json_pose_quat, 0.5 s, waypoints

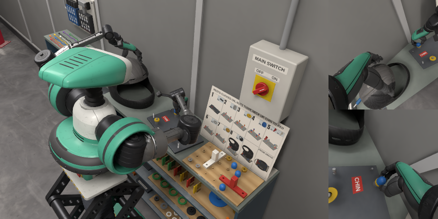R 591 132 57, 1 1 -100, 79 62 1, 13, tips 11 32 123, 25 64 125, 5 57 123, -10 43 56, -22 42 51. L 463 378 311, -1 1 -100, -99 16 1, 96, tips 15 12 123, 21 -106 124, 4 -106 125, -13 -107 122, -28 -104 102. Base. Camera -300 -809 1095, 50 60 -62, 76 -65 0
{"right": {"position": [0.591, 0.132, 0.057], "rotation": [0.003, 0.436, 0.900, 0.005], "gripper": 0.013, "thumb": [0.011, 0.032, 0.123], "index": [0.025, 0.064, 0.125], "middle": [0.005, 0.057, 0.123], "ring": [-0.010, 0.043, 0.056], "little": [-0.022, 0.042, 0.051]}, "left": {"position": [0.463, 0.378, 0.311], "rotation": [0.000, 0.647, -0.762, -0.005], "gripper": 0.096, "thumb": [0.015, 0.012, 0.123], "index": [0.021, -0.106, 0.124], "middle": [0.004, -0.106, 0.125], "ring": [-0.013, -0.107, 0.122], "little": [-0.028, -0.104, 0.102]}, "base": [0.000, 0.000, 0.000]}

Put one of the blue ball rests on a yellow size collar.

{"right": {"position": [0.589, 0.131, 0.055], "rotation": [0.001, 0.436, 0.900, 0.000], "gripper": 0.000, "thumb": [0.023, 0.068, 0.105], "index": [0.020, 0.040, 0.116], "middle": [0.005, 0.046, 0.118], "ring": [-0.010, 0.043, 0.055]}, "left": {"position": [0.464, 0.379, 0.311], "rotation": [0.001, 0.647, -0.762, -0.005]}}
